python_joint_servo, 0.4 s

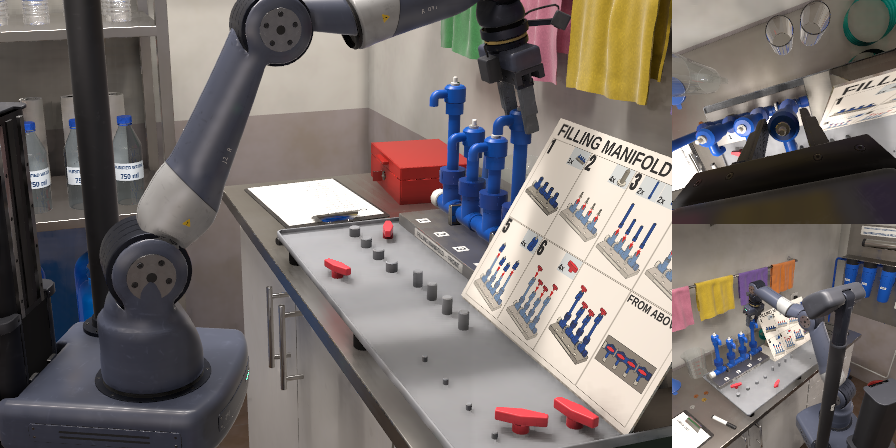R joints -27 36 39 0 90 1, 579 262 294, 24 12 -96, 43 -90 -1, 46. Torso joints 485. Base. Camera 473 -1126 580, -12 94 -31, 99 13 -1
arm.servo_j([-0.466, 0.625, 0.687, 0.000, 1.563, 0.026])
arm.gripper.move(0.046)
torso.move(0.485)
base.move(0.000, 0.000, 0.000)

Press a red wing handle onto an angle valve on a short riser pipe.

arm.servo_j([-0.465, 0.625, 0.684, 0.001, 1.566, 0.026])
arm.gripper.move(0.070)
